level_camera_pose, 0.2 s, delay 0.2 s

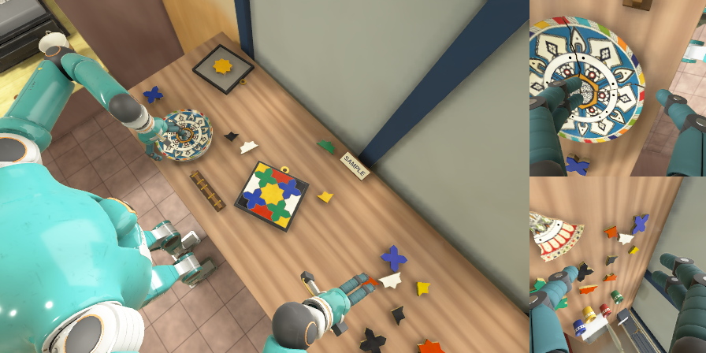R 187 639 -84, 64 76 8, 57 -55 61, 96, tips 0 -59 145, 12 58 146, -12 51 146. L -344 746 375, 9 99 5, -66 10 -74, 91, tips 0 57 146, 12 -51 147, -12 -52 147. Base. Camera 1636, -2 94 33, 100 3 0
R547660229564576508557445561096t500500500i500500500m500500500 L414687344509599505434510426091t500500500i500500500m500500500 B500500500

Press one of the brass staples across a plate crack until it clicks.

R547660229565576508557445561096 L420686336507600503459506409062t500487498i500520484m500519485
